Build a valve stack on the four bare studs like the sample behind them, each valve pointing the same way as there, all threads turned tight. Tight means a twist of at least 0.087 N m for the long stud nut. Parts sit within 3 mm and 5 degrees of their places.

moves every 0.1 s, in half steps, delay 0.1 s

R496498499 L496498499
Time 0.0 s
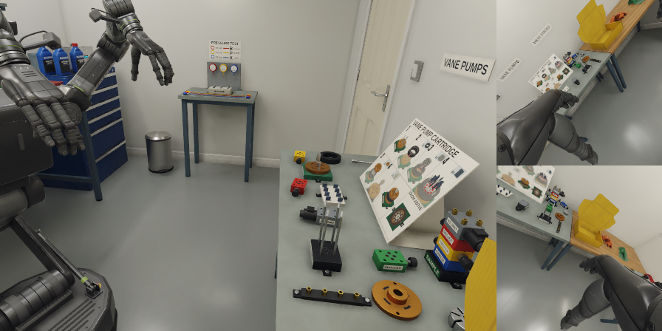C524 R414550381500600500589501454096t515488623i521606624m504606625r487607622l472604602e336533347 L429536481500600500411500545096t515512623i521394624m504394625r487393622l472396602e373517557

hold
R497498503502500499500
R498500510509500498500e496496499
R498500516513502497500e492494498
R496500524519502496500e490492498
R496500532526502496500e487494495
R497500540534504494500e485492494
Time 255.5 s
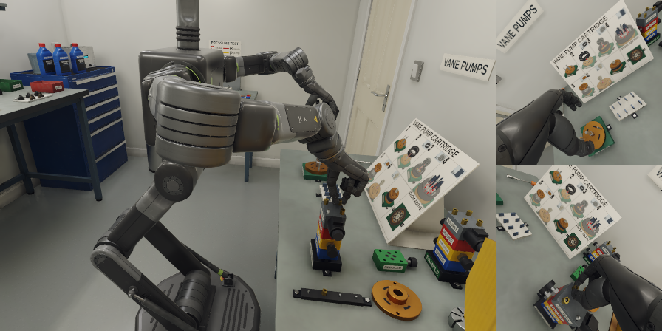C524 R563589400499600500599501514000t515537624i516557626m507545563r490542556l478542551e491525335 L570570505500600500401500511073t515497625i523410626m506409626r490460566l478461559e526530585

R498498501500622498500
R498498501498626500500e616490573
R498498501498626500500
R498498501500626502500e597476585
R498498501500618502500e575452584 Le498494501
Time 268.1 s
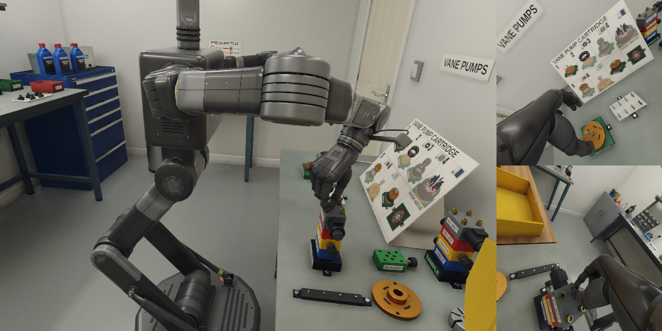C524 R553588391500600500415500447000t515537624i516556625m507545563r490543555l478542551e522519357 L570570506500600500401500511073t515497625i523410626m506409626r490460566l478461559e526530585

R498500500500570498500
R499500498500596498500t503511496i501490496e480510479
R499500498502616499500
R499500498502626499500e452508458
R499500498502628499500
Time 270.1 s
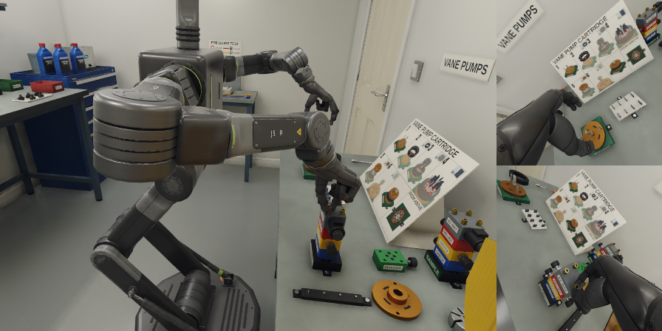C524 R554588391500600500594500534000t517538624i516558625m507545563r490543555l478542551e473528331 L570569505500600500401500511073t515497625i523410626m506409626r490460566l478461559e526529585

R498498501500600498500t501508497i502489496
R498500500500608500500
R500500502500618500500e627478545
R500498502500624500500
R500498502498630500500e636482569
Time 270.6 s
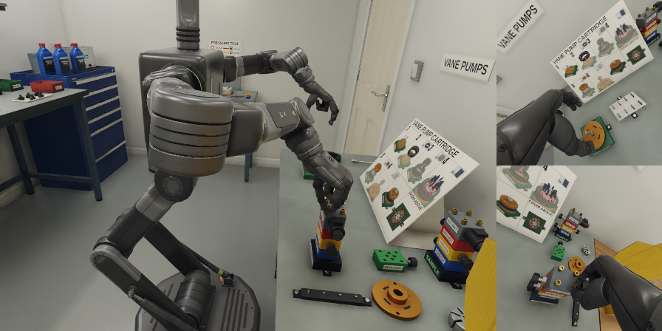C524 R553588391500600501588500453000t517537624i516557625m507545563r490543555l478542551e491526335 L570569505500600500401500511073t515497625i523410626m506409626r490460566l478461559e526529585

R498500501500630502500e616472575 Le500502500
R498498501500616502500t500511497e590452571
R498498500500596502500e563442562
R498498500500560500500e535458541
R498498500500528500500
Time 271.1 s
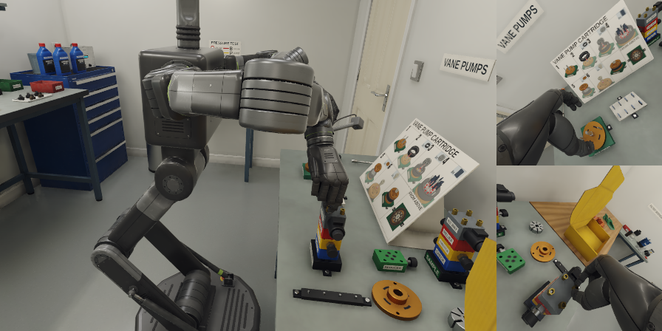C524 R553588391500600500505500400000t515536624i516556625m507545563r490543555l478542551e517516353 L571569506500600500401500511073t515497625i523410626m506409626r490460566l478461559e526529585

Rt503511497
hold
R498498500500500500500
Rt502507498i501494498
Rt500501500i500499500
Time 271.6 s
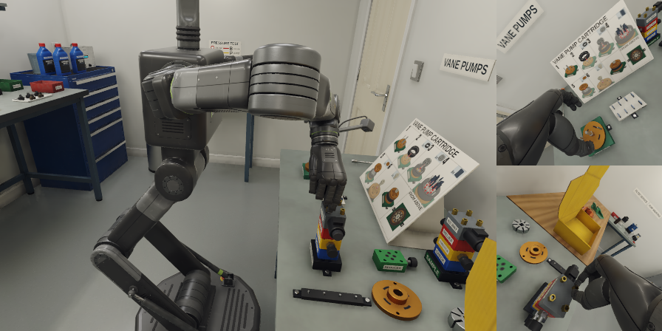C524 R553588391500600500498500400000t515536624i516556625m507545563r490543555l478542551e517516353 L570569506500600500401500511073t515497625i523410626m506409626r490460566l478461559e526529585

R498496500500496500500t500499500i500501500
R498496500500486500500t500498500i500501500
R499498498500470500500t500498500i500502500
R499498498500448500500t500498500i500502500
R498498500500422500500e455492465
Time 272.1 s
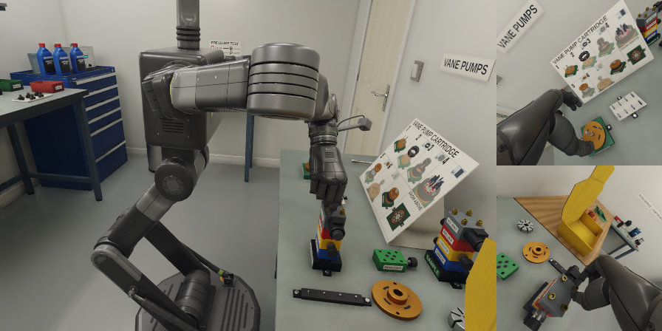C524 R553588391500600500511500401004t515533625i516559625m507545563r490543555l478542550e515515351 L570570506500600500401500511073t515497625i523410626m506409626r490460566l478461559e526529585

R498498500500398500500
R498498500500380500500t500498500m500500502r500499502l500499501e403506434
R499498498500372500500i499501500m500501504r500497503l501497503
R496498499500374500500i499502500m500500505r500499505l500499504
R498500500500382498500m499498508r500499504l501499503e373540447
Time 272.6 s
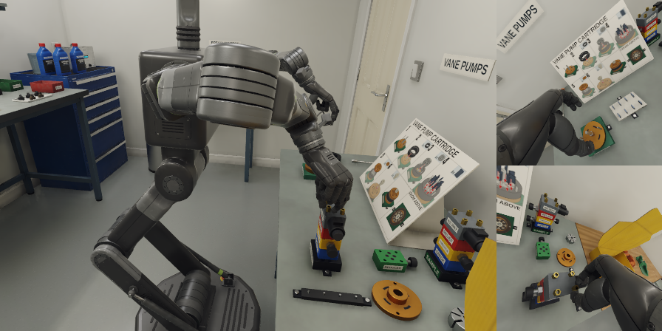C524 R554588391499600500579501438007t515531625i516560625m507545565r490541557l478540552e498516340 L570569506500600500401500511073t515497625i523410626m506409626r490460566l478461559e526529585

R498498500500392498500m499498506r500500507l501500505
R502498500500402498500i500501500m500500502
R502498500500412500500m500500502l500500504
R502500499500416500500m500500502
R502498499500418500500m500500502
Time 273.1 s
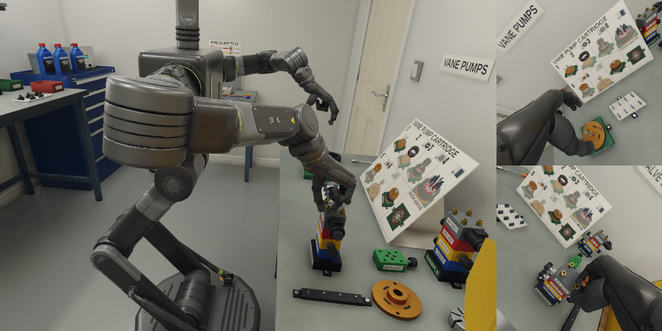C524 R553588391500600499596500528007t515531625i516563625m506544572r490541565l479539559e474525331 L570569505500600500401500511073t515497625i523410626m506409626r490460566l478461559e526529585

R502498499502420499500m500500502e497514497
R502496500500418500500m500500501
R500500502500416500500e528516503 Le500500498
R499498504500408500500e544518506 Le500500498
R497500503500402500500r500500501
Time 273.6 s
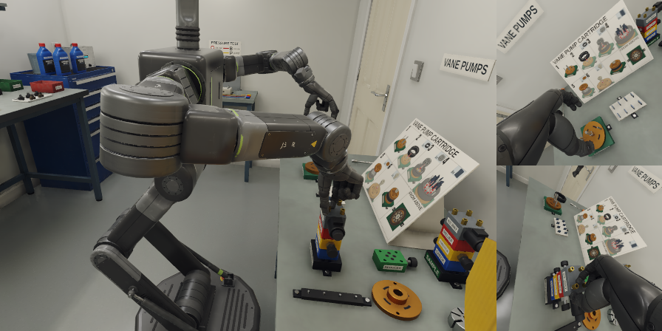C524 R554588391500600499564500577007t515531625i516563625m506543574r490541565l478539559e475527331 L570569505501600500401500511073t515497625i523410626m506409626r490460566l478461559e526529585

R500498502500390500500
R500498502500380500500
R501498504500372500500
R501498504500370500500
R499498504498370501500e602494555
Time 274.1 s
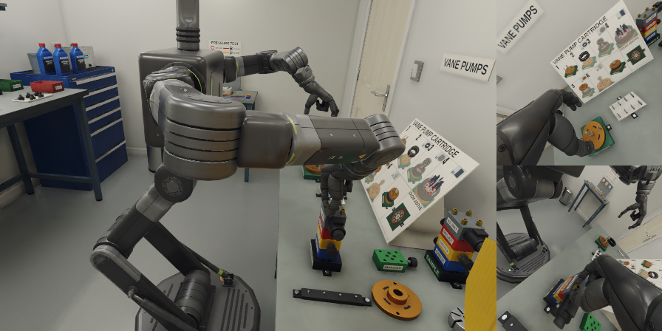C524 R554588391501600500468500595008t515531625i516563625m506543574r490541566l478539559e499529339 L570569505500600500401500511073t515497625i523410626m506409626r490460566l478461559e526529585

R498498501498368501500e598480562
R498498500498370500500
R498500500498370500500e569484555
R498498500496370499500e556482550
R498498500496370499500e547464546
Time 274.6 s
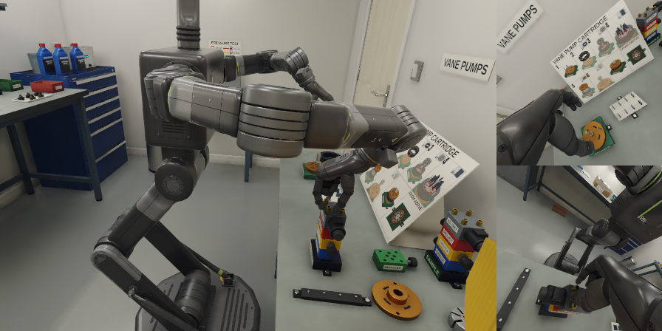C524 R554588391501600501401500517007t515531625i516563625m506543574r490541566l478539559e517525352 L571570505500600500401500511073t515497625i523410626m506409626r490460566l478461559e526529585

R498496500496386499500e532450540
R496498499498406500500e520456529
R496498499498440500500
R499498498500472500500
R500498498
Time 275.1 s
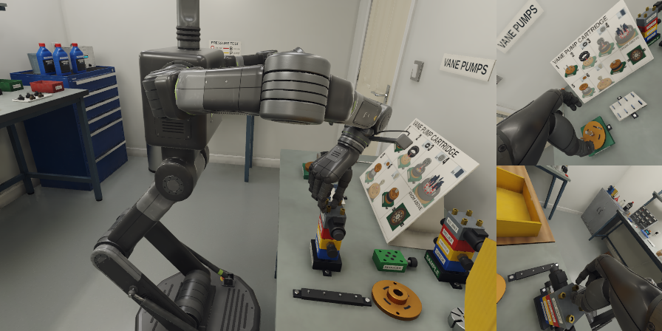C524 R553588391501600500418500443007t515531625i516563625m506543574r490541566l478539559e522518357 L570570506500600500401500511073t515497625i523410626m506409626r490460566l478461559e526529585

hold
hold
hold
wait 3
Rt500505500i500497500
R496498501500502502500i500496500
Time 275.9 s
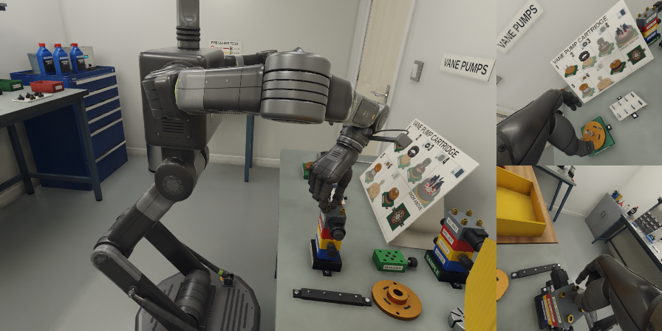C524 R554588391501600500418501442006t515532625i516562625m506543574r490541566l478539559e522518357 L570570506500600500401500511073t515497625i523410626m506409626r490460566l478461559e526529585

Rt500506500
Rt500505500i500496500
Rt500500499i500496500
R498498500500502500500t500500499i501496500
R498498500500510500500t500505498i500498499
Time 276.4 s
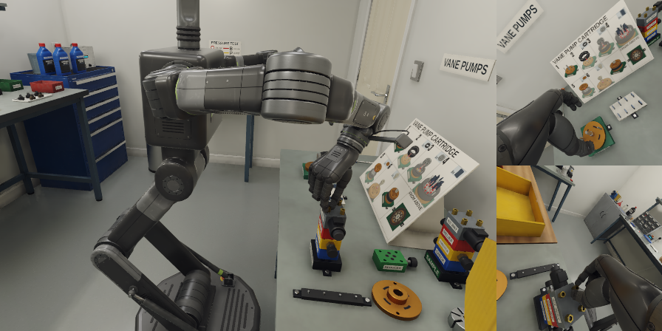C524 R553588391500600500418500443001t515535624i516558626m506543574r490541566l478539559e522518357 L570570506500600500401500511073t515497625i523410626m506409626r490460566l478461559e526529585

R498498500500522500500t501511498i501495498m500500498r500500498l501500499
R498498500500546500500t501515496i501491496m500500497r500500497l501500497
R498498500500568498500i502490496m500500497e492506490
R496498499500596498500m500500497r500500497l501500497
R496498499500614498500m500500497r500500497e469506468
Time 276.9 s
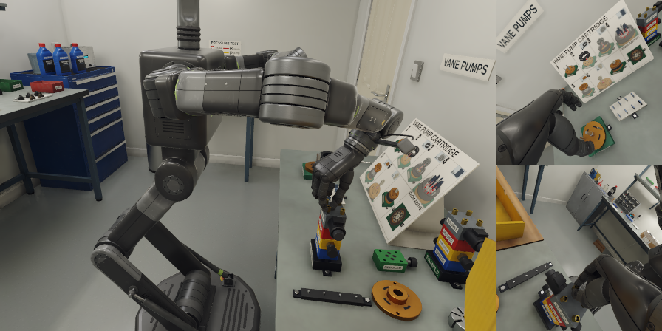C524 R554588392500600500403500474000t515537624i516557625m506544571r490540563l479539557e521519356 L571570506500600500401500511073t515497625i523410626m506409626r490460566l478461559e526529585

R496498499500628500500m500500497l500500498
R499498498500628500500t503513496m500500497r500500497l500500498e442510449
R496498499500630500500
R496498499500628498500m500500497r499500497l500501498e414506438 Le500500502
R496498499500630498500 Le503508497
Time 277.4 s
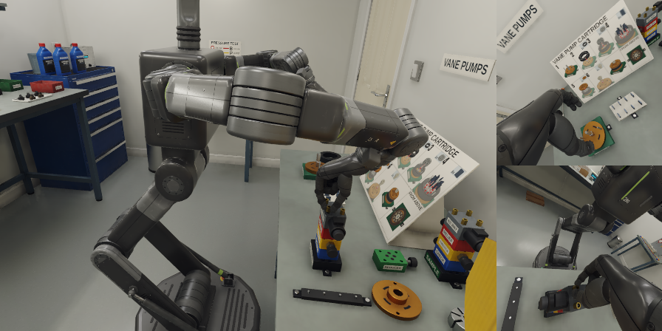C524 R554588391500600499437501578000t514537624i517557625m507544567r490540559l479540553e506522343 L570570505500600500401500511073t515497625i523410626m506409626r490460566l478461559e526529585

R496498499500630498500m500500497r500501498l500501498e392508444
R496500499500630498500
R496498499500628498500e388508459
R496498499501616496500t504511496m500501498r499501499l500501499
R498498501501600496500
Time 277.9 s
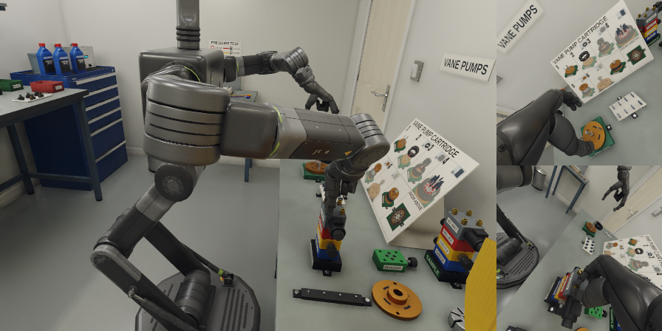C524 R554588391499600499535501593000t514539624i516559625m507544563r490541557l479541551e482524333 L570569505500600500401500511073t515497625i523410626m506409626r490460566l478461559e526530585

R498498501500590498500
R498498501500586498500r500502499
R498498501499586498500
R498498501499584498500e486518497 Le498500500
R498498501499586498500
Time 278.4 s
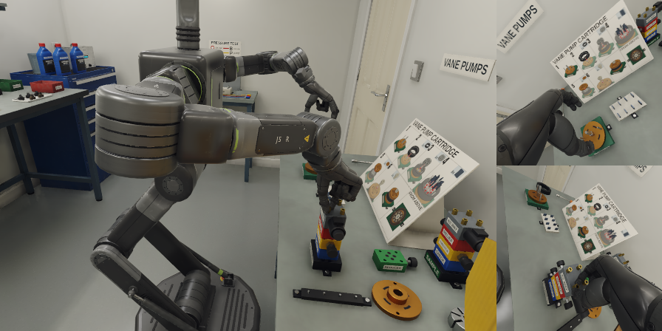C524 R553588391499600500588501547000t515539624i516559625m507545562r490543556l478542551e473527331 L570569505500600500401500511073t515497625i523410626m506409626r490460566l478461559e526530585

R498498501499590498500
R500498502498596500500
R500498502498602500500
R500498502499610498500
R500498502499618498500
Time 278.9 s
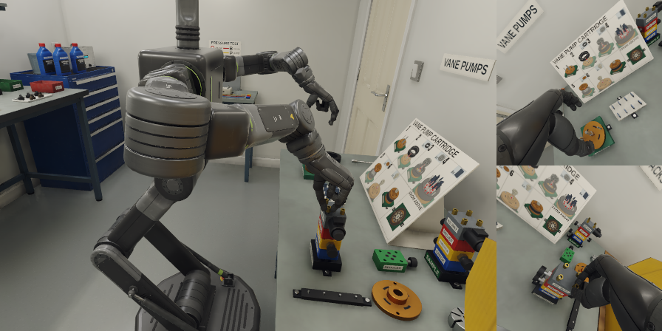C524 R553588391499600500595501469000t516539624i516559625m507545562r490543556l478542551e486526334 L570569505500600500401500511073t515497625i523410626m506409626r490460566l478461559e526530585

R500498500500626500500
R500498500500628500500e626492567
R500498502498628500500e613468576 Le500500500
R500498502498614501500e590448573
R500496500498594501500e562440560
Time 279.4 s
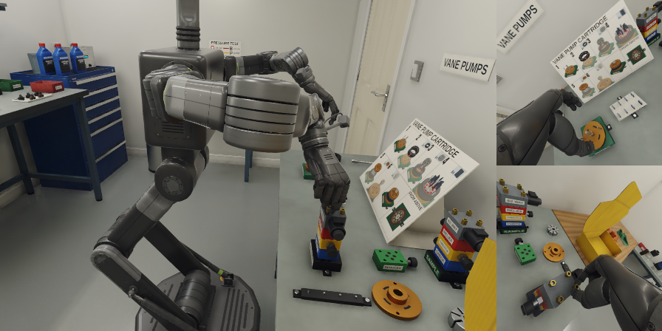C524 R553589391500600500533500405000t516538624i516558625m507545562r490543556l478542551e509524345 L570570506500600500401500511073t515497625i523410626m506409626r490460566l478461559e526530585

R499496498500560500500e532456538
hold
R499498498
hold
hold
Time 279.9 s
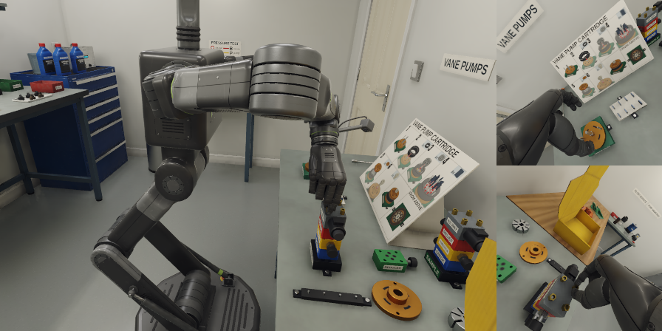C524 R553588391500600500498500400000t516537624i516557625m507545562r490543556l478542551e517516353 L570570506500600500401500511073t515497625i523410626m506409626r490460566l478461559e526530585

R499496498t501507498i500494498
R499494498500498500500t500501500i500499500
R499494498500490500500t500499500i500501500
R498496500500478500500t500499500i500502500
R498498500500456500500t500499500i500502500
R498498500500432500500t501498500i500503500
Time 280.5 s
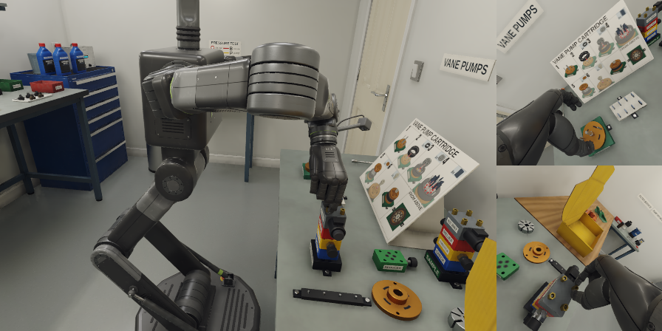C524 R553588391500600500512500401003t515535625i516559625m507545562r490543556l478542551e515515352 L570570506500600500401500511073t515497625i523410626m506409626r490460566l478461559e526529585

R498498500500404500500t500498499i500502500e438498450
R496498499500384502500i500501500
R496498499500374500500t500498500m500499504r500498503l500499503e382512425
R497500497500370500500i499501500r500499504
R498498500500378500500t499498500m500499508r500498507l501498506
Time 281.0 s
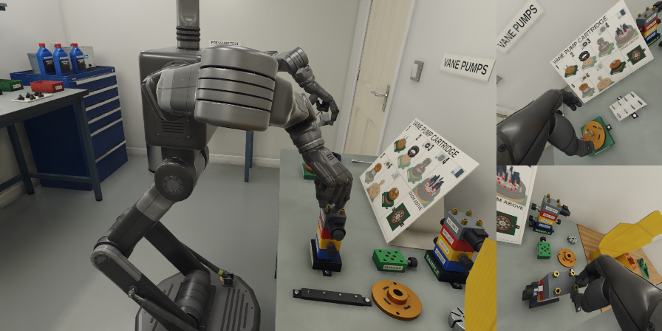C524 R553588391499600500580500440006t516532624i516561625m507544564r490542558l478541552e500516341 L570570506500600500401500511073t515497625i523410626m506409626r490460566l478461559e526529585

R498498500500388500500m500500505
R500498500502398500500r500500503l500500503e408528474
R502498500502410500500m500500502r500500502l500500502
R502498500502416500500m500500502r500500502l500500502
R502500500502418500500e475522492
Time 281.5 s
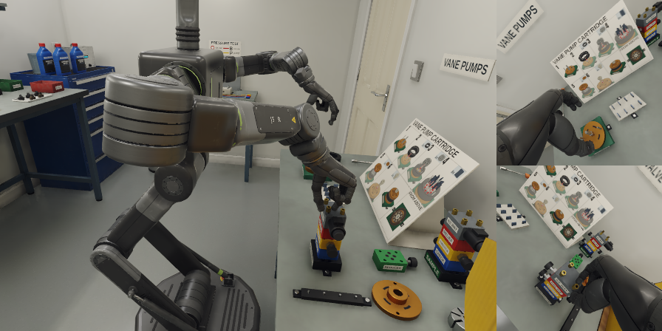C524 R553588391499600499596501529007t515531624i515563625m507543571r490541564l478539558e474524331 L570569505500600500401500511073t515497625i523410626m506409626r490460566l478461559e526530585

R502498500502418499500m499500502
R500498500500418498500m499500502r500499501e508514500
R500498500500416500500m500500502
R500500502500412500500e540514505 Le500500498
R501498504500406500500e553518511 Le500500498
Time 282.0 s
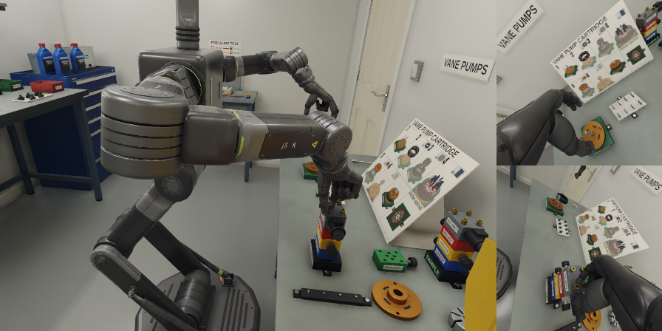C524 R553588391499600499562501579007t515531624i515563625m506543573r490540566l478539559e475527331 L570569505500600500401500511073t515497625i523410626m506409626r490460566l478461559e526530585

R499500504500398500500
R500498502500386500500
R500498502502376500500
R499498504500370502500
R499498504500370502500e608496555
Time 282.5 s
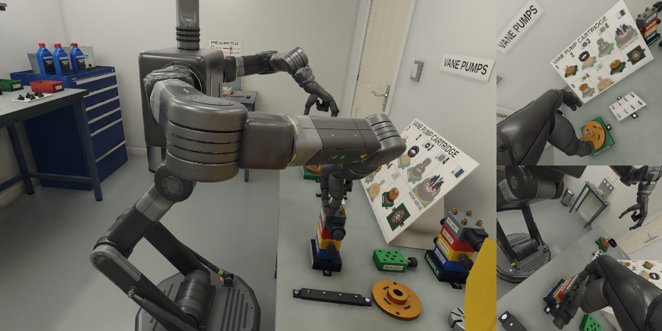C524 R553588391500600500466500594007t515531624i515563625m507543574r490540566l478539559e497530338 L570569505500600500401500511073t515497625i523410626m506409626r490460566l478461559e526530585

R500498502498368500500e603480561
R498498500498370500500
R498498500498370500500e573484556
R496500499498370501500e560486551
R498498500498370500500e550466549
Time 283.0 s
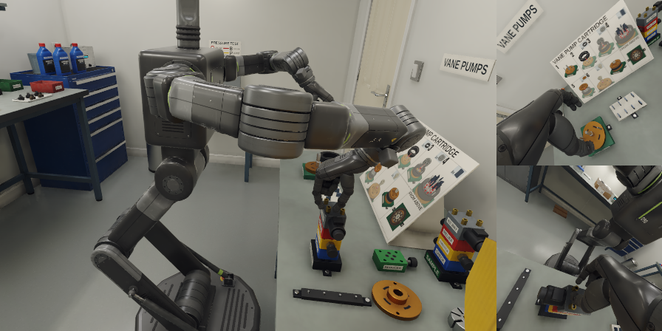C524 R553588391500600501401500516007t515531624i515563625m507543574r490540566l478539559e517526351 L571570506500600500401500511073t515497625i523410626m506409626r490460566l478461559e526529585

R498496500498378500500e535448543
R498496500498396500500e525450535
R497498497498426500500
R499498498498460500500
hold
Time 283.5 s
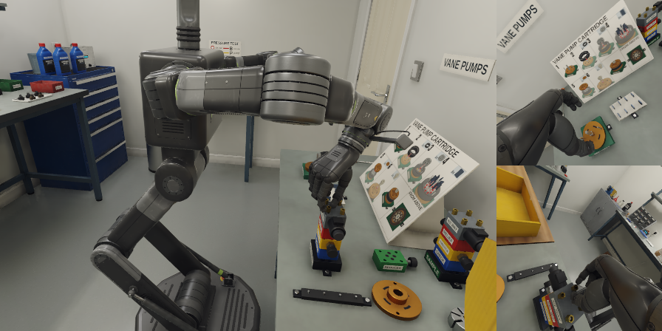C524 R553588391500600500417500444007t515531624i515563625m507543574r490540566l478539559e522518357 L570570506500600500401500511073t515497625i523410626m506409626r490460566l478461559e526529585

R498498500500498500500
hold
R498498501t500501500i500499500
Rt500504500i500496500
R500498502
Rt500504500i500496500
